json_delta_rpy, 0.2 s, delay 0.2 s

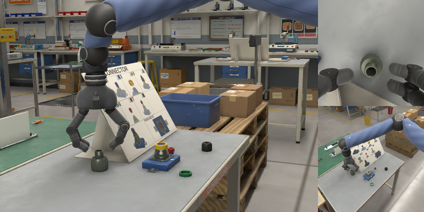R 836 156 917, -1 1 -100, 81 59 -1, 55, tips 0 -39 164, 15 38 166, -15 38 165. Camera 80 1022 1246, 53 -83 -19, -84 -54 -2

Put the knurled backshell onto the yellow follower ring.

{"arm": {"position": {"x": 0.2, "y": 0.0, "z": -16.7}}}
